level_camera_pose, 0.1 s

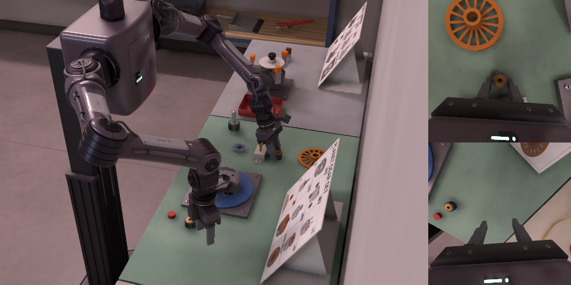R -43 1154 1163, 0 100 0, 45 0 -89, 56. L 211 1271 1693, 29 94 -19, -55 0 -83, 34. Base. Camera 1289, -1 58 81, 100 2 0
R489789541500600500545500411056 L553818673529594481445500417034 B500500500

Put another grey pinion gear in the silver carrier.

L553815673529594481445500417024
